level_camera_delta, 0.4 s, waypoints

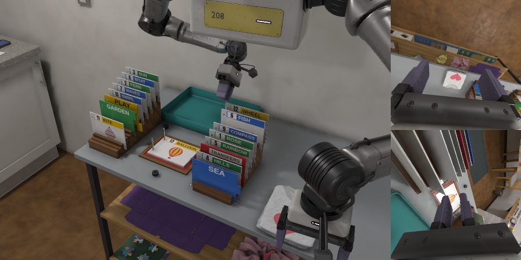R 101 678 1186, -29 75 -60, -51 -65 -57, 18. L 206 556 434, 0 100 0, -92 0 40, 94. Base. Camera 943, 0 57 82, 100 0 0

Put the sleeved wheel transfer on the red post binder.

R588495467541492484500 L500500500 B500500500
